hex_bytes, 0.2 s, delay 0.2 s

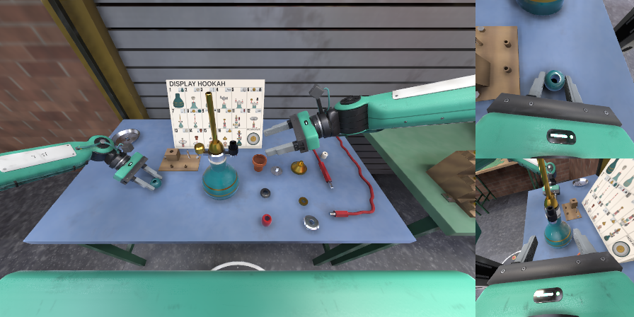R 91 311 343, -89 45 4, 5 1 100, 75. L -322 522 342, 68 71 -19, -27 0 -96, 40. Base. Head 0 48. Camera 543, 0 75 67, 100 0 0

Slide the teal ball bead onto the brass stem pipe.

80080080080080080050A91E7E772A7FC8077FABA3800800800800800
